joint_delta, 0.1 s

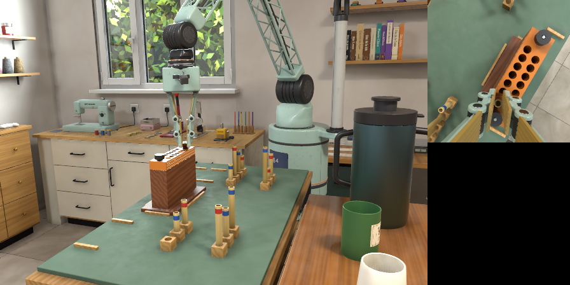R joints -14 32 104 2 42 -45, 753 195 207, 2 3 -100, 85 -53 0, 14. Torso joints 175. Base. Camera 1356 1271 453, -55 -81 -20, -83 56 -3

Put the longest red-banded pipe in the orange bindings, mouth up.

R500500500500499500515 B500500500
